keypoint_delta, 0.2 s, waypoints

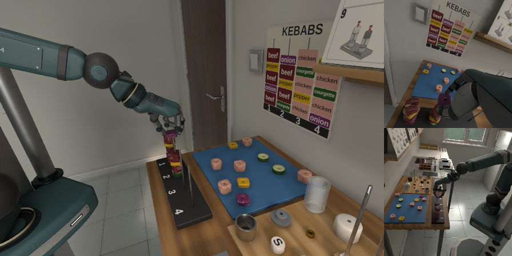R -81 241 519, 3 94 33, 100 0 -9, 17, tips 15 24 124, 15 68 125, 7 45 64. Base. Camera 406, -4 41 91, 100 9 0

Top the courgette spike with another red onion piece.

R501501500516500497485500500t500506499i501494499m500500500 B500500500
